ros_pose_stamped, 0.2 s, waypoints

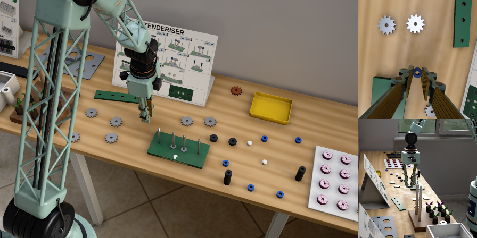R 606 -82 72, 1 0 -100, 100 0 1, 21. Base. Camera -313 -502 1265, 61 19 -77, 31 -95 1
pose: {position: {x: 0.6059, y: -0.0820, z: 0.0722}, orientation: {x: 0.705, y: 0.709, z: 0.002, w: 0.003}}
gripper: {position: 0.0213}
base: {forward: 0.0000, left: 0.0000, turn_left: 0.000}

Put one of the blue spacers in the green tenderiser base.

pose: {position: {x: 0.6057, y: -0.1103, z: 0.1110}, orientation: {x: 0.706, y: 0.709, z: 0.000, w: -0.001}}
gripper: {position: 0.0110}
base: {forward: 0.0000, left: 0.0001, turn_left: 0.000}
